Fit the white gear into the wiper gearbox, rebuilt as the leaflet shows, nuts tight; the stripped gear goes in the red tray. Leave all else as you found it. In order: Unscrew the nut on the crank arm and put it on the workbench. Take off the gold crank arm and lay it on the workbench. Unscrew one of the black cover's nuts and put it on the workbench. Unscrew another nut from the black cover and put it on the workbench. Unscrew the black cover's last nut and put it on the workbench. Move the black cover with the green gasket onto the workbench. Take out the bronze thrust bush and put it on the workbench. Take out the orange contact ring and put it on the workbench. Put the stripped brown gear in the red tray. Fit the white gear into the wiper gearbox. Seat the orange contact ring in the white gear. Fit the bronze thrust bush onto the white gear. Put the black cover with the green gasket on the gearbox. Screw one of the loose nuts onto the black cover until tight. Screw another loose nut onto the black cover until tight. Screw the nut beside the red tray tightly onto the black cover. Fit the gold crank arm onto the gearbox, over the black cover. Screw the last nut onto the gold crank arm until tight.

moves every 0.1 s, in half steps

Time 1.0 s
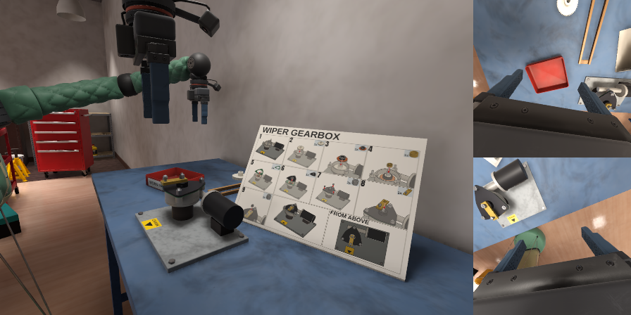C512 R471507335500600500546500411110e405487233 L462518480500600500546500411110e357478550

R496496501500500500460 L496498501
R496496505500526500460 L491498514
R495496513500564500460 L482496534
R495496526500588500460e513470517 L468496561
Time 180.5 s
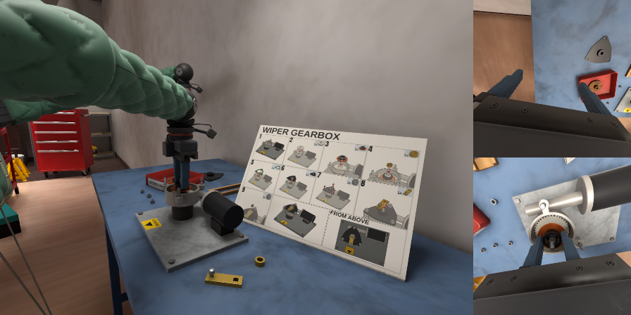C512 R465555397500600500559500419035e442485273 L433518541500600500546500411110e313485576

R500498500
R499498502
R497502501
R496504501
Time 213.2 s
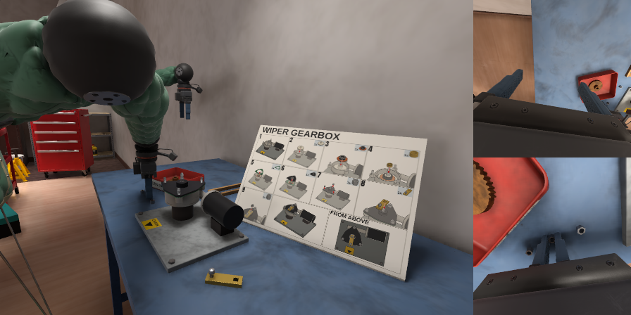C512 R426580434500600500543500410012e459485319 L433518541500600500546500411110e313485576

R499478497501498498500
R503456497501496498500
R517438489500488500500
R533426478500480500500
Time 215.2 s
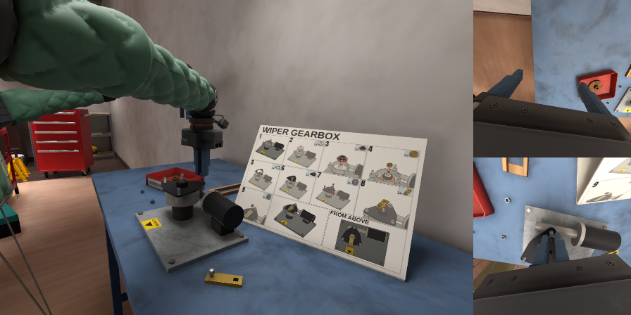C512 R477550405500600500589500454012e447483283 L433518541500600500546500411110e313485576

hold
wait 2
R496498501
hold
R497496501
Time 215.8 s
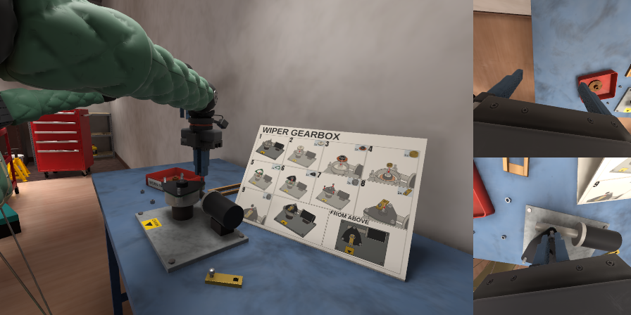C512 R477550406500600500588500453012e447483283 L433518541500600500546500411110e313485576

hold
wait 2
R496500499
R496504499
R498506499
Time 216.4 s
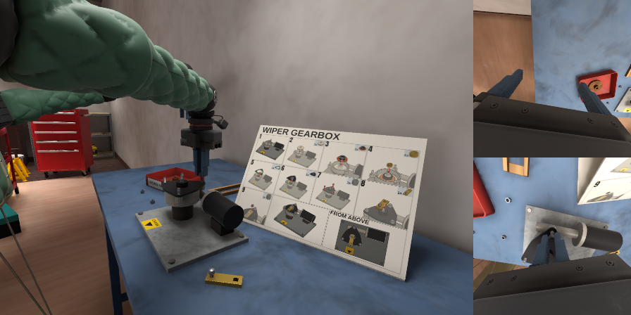C512 R477550406500600500588500453012e447484283 L433518541500600500546500411110e313485576

R497508501
R497508501
R498508499
R498508499
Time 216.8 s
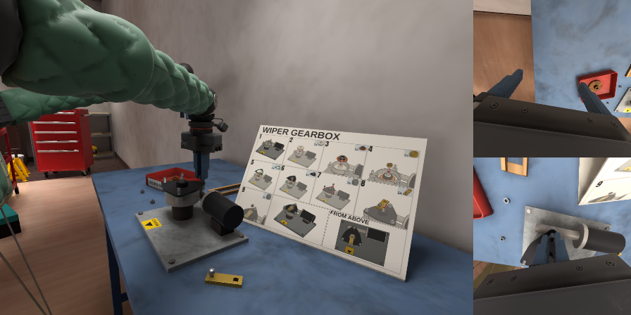C512 R477552406500600500588500453012e447484283 L433518541500600500546500411110e313485576

R498508499
R498506499
hold
R498496499
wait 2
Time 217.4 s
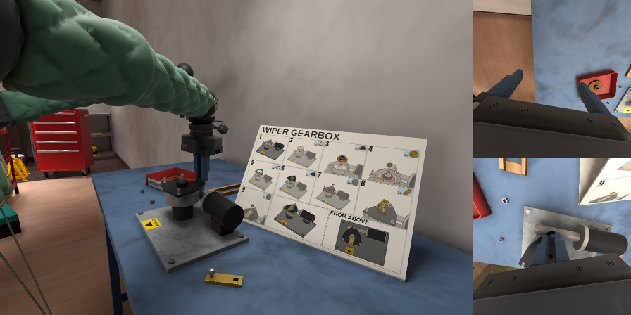C512 R477554406500600500588500453012e447485283 L433518541500600500546500411110e313485576

hold
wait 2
R496498501500544500500
R496498501500588500500e506498513
R497498501500606500500
